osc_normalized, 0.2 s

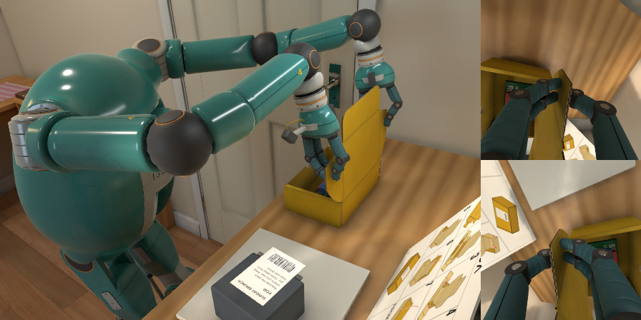R 557 -75 1040, 28 -10 -96, -74 62 -27, 0, tips 0 -8 144, 12 6 145, -12 9 146. L 665 169 1041, 25 -11 -96, 96 -13 26, 0, tips 0 8 144, 12 -5 146, -12 -9 146. Base. Camera 589 -790 1503, -26 82 -51, 97 24 -9

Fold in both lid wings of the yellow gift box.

[-0.005, 0.010, 0.002, 0.003, 0.004, -0.045, 1.00, 0.000, 0.000, 0.000, 0.000, 0.000, 0.000, 0.000, 0.000, 0.000, -0.014, -0.003, 0.000, 0.000, 0.002, 0.048, 1.00, 0.000, 0.000, 0.000, 0.000, 0.000, 0.000, 0.000, 0.000, 0.000, 0.000, 0.000, 0.000]
